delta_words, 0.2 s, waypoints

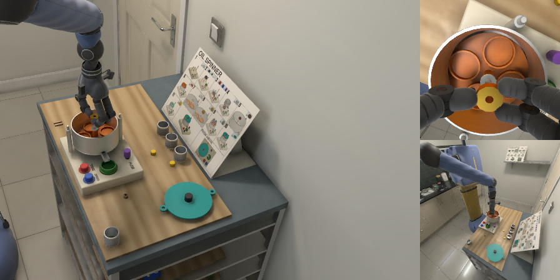R -275 971 1174, -1 100 -1, 76 0 -65, 19, tips 0 -25 159, 15 17 160, -15 16 160. Base. Camera 1141, 7 65 75, 99 -11 0

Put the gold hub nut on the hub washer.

R left 1 down 13 away 1 ccw 3 close 15t500506498i500495498m500494498 B500500500
